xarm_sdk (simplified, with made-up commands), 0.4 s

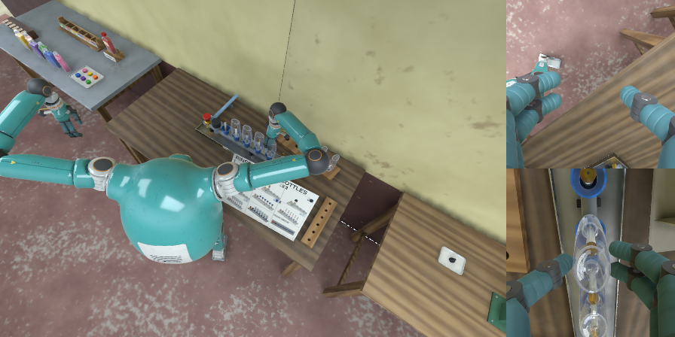R 338 -416 199, -1 2 -100, -84 54 2, 33, tips 0 -25 146, 12 25 146, -12 24 147. L 298 470 315, 0 0 -100, 97 24 0, 56, tips 0 37 145, 12 -36 147, -12 -36 147. Base. Camera -375 -317 1219, 48 -1 -88, 3 -100 3
right.set_servo_cartesian([338.0, -416.2, 199.1, 178.9, 0.5, -122.7])
right.set_gripper_position(222)
right.move_thumb(0.0, -25.3, 145.6)
right.move_index(11.5, 25.1, 146.4)
right.move_middle(-11.5, 24.4, 146.9)
left.set_servo_cartesian([298.5, 470.4, 314.8, 179.8, 0.0, 103.7])
left.set_gripper_position(377)
left.move_thumb(0.0, 37.1, 145.3)
left.move_index(11.5, -36.0, 146.5)
left.move_middle(-11.5, -35.9, 146.5)
base.move(0.0, 0.0, 0.0)

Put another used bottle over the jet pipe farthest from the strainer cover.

right.set_servo_cartesian([338.8, -418.2, 229.8, 178.9, 0.5, -122.2])
right.set_gripper_position(298)
right.move_thumb(0.0, -31.3, 145.6)
right.move_index(11.5, 30.1, 146.4)
right.move_middle(-11.5, 30.4, 146.9)
left.set_gripper_position(378)
left.move_thumb(0.0, 37.4, 145.4)
left.move_index(11.5, -36.1, 146.5)
left.move_middle(-11.5, -36.0, 146.5)
